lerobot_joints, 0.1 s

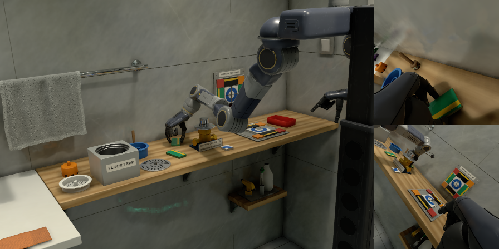R joints 8 -49 43 133 87 -73 -75, 243 -234 936, 32 19 -93, 80 46 37, 63, tips 15 -6 125, 15 100 125, 6 44 75, -10 41 66, -21 39 60. L joints 10 42 -25 56 -19 -81 71, 626 281 837, 0 0 -100, -52 -86 0, 21, tips 15 -21 124, 15 -71 125, 6 -43 71, -10 -41 62, -21 -40 56. Torso joints 620. Base. Camera -811 1107 1400, 81 -50 -29, -54 -84 -5
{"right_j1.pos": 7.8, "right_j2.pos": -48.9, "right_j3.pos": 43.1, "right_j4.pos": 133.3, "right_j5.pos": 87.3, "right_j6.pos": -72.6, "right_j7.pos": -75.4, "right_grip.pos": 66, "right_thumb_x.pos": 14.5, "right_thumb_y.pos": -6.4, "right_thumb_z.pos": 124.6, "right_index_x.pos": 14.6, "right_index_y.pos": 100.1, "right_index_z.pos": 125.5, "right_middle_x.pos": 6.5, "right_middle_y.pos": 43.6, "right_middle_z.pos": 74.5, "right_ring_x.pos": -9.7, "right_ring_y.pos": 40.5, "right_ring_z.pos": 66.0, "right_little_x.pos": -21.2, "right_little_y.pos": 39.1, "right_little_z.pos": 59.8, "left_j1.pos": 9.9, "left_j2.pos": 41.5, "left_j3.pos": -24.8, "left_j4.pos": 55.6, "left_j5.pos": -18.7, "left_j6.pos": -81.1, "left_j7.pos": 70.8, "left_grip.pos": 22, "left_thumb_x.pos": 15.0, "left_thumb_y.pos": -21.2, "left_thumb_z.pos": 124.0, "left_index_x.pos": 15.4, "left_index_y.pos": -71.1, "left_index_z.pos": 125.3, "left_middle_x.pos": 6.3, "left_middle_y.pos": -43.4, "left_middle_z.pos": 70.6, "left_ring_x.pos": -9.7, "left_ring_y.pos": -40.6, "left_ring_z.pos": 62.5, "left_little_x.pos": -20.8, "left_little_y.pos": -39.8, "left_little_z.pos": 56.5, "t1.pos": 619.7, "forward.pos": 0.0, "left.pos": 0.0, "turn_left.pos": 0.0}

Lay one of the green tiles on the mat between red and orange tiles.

{"right_j1.pos": 7.9, "right_j2.pos": -49.0, "right_j3.pos": 43.0, "right_j4.pos": 133.2, "right_j5.pos": 87.4, "right_j6.pos": -72.6, "right_j7.pos": -75.7, "right_grip.pos": 66, "right_thumb_x.pos": 14.6, "right_thumb_y.pos": -6.4, "right_thumb_z.pos": 124.6, "right_index_x.pos": 14.7, "right_index_y.pos": 99.2, "right_index_z.pos": 125.6, "right_middle_x.pos": 6.5, "right_middle_y.pos": 43.6, "right_middle_z.pos": 74.6, "right_ring_x.pos": -9.8, "right_ring_y.pos": 40.6, "right_ring_z.pos": 66.2, "right_little_x.pos": -21.0, "right_little_y.pos": 39.1, "right_little_z.pos": 59.8, "left_j1.pos": 11.1, "left_j2.pos": 41.2, "left_j3.pos": -27.0, "left_j4.pos": 59.2, "left_j5.pos": -16.6, "left_j6.pos": -81.9, "left_j7.pos": 67.2, "left_grip.pos": 7, "left_thumb_x.pos": 15.8, "left_thumb_y.pos": -34.4, "left_thumb_z.pos": 121.4, "left_index_x.pos": 17.1, "left_index_y.pos": -56.5, "left_index_z.pos": 122.3, "left_middle_x.pos": 6.3, "left_middle_y.pos": -43.3, "left_middle_z.pos": 67.6, "left_ring_x.pos": -9.7, "left_ring_y.pos": -40.6, "left_ring_z.pos": 59.5, "left_little_x.pos": -20.8, "left_little_y.pos": -39.8, "left_little_z.pos": 54.5, "t1.pos": 620.5, "forward.pos": -0.2, "left.pos": -0.2, "turn_left.pos": 0.0}
